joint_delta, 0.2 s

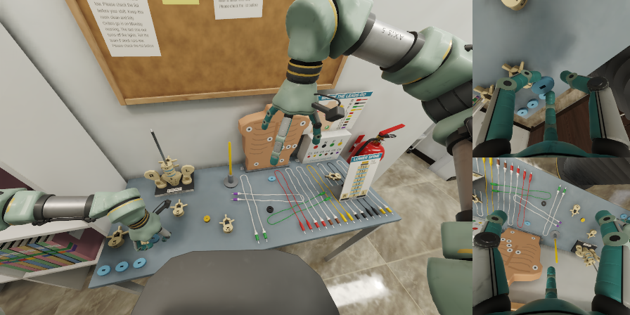R joints 110 32 -79 105 -117 134 118, 432 -133 1220, 0 0 -100, 0 100 0, 142, tips 0 -82 147, 71 41 147, -71 41 147. L joints 81 61 -116 131 -140 80 -42, 326 285 859, 1 -1 -100, -10 -99 1, 37, tips 0 25 147, 22 -15 148, -23 -15 148. Torso joints 430. Base. Camera 108 0 1470, 72 -1 -69, -2 -100 0

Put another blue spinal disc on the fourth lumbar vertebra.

R500500500499500500499500t500500500 L506501503500508505499496t500500500i498502499m503503499 B500500500
